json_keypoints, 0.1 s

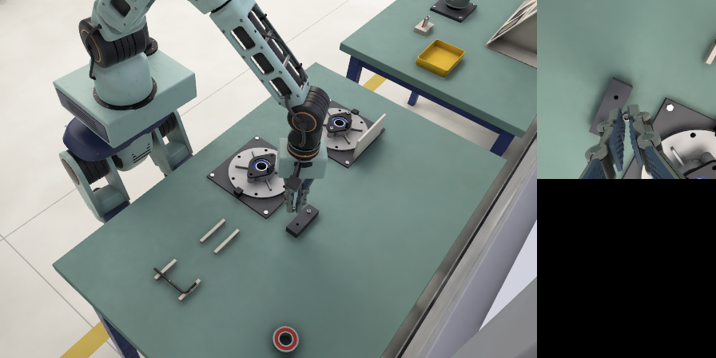R 506 81 939, 1 0 -100, -74 -67 0, 8. Camera 837 -452 1769, -39 51 -77, 75 66 5
{"arm": {"points": [504.9, 81.5, 1059.1, 516.0, 90.7, 939.2, 495.5, 72.1, 939.1]}}

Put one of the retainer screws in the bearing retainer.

{"arm": {"points": [463.3, 87.9, 1071.0, 468.4, 96.1, 951.0, 457.9, 79.0, 951.0]}}
